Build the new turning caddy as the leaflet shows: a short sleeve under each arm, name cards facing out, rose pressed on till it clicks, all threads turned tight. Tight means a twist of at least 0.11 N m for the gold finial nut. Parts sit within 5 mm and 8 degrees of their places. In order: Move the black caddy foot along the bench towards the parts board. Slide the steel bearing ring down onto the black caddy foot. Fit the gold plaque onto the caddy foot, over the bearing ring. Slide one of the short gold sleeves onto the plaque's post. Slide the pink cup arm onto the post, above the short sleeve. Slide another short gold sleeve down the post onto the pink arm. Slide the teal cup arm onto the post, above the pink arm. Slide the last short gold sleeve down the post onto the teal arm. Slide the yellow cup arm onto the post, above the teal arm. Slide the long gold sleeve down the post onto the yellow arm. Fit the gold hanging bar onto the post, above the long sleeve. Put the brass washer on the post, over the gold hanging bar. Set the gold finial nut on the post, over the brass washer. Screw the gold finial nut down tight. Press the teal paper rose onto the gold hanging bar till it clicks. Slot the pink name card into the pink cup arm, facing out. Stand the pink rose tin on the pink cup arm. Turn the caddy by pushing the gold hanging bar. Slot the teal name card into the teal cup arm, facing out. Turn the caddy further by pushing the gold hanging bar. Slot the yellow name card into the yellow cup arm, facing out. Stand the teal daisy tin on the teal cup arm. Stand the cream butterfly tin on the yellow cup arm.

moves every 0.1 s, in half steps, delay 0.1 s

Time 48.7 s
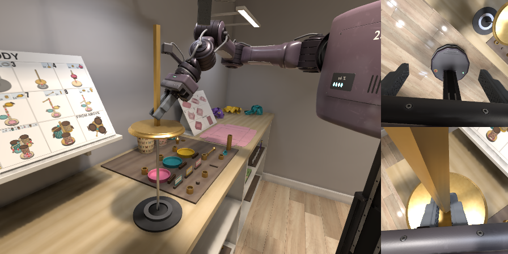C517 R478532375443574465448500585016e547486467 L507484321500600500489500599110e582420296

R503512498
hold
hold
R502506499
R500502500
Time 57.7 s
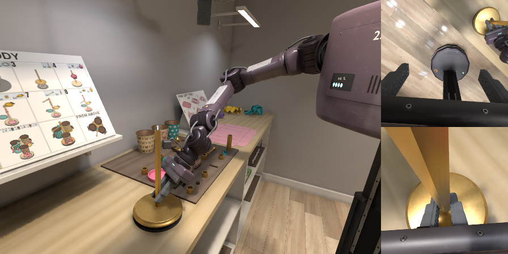C517 R478597375443574465448500585016e548511462 L507484321500600500489500599110e582420296

hold
hold
hold
hold
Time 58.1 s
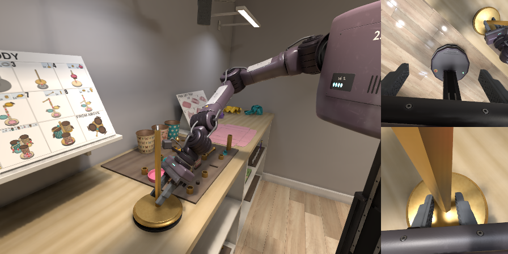C517 R478597375443574465447500585033e548511462 L507484321500600500489500599110e582420296

R503498501
R509494504
R518488510
R533478520500500500500
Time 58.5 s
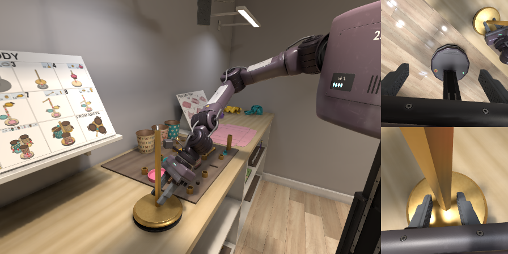C517 R479596375443574465447499585038e549511463 L507484321500600500489500599110e582420296

R546472531500498500500
R557480546500490500500
R563494560500480500500
R564504569500474500500
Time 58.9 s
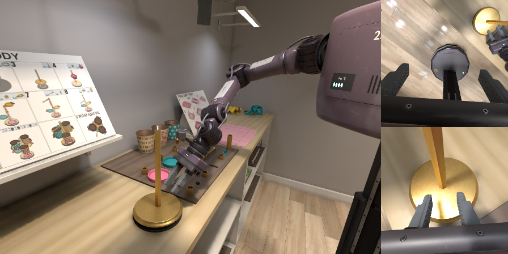C517 R490592384445574462443499582038e556507472 L507484321500600500489500599110e582420296

R564510569500472500500
R556512560499476498500
R545510550499480498500
R531506533500486500500
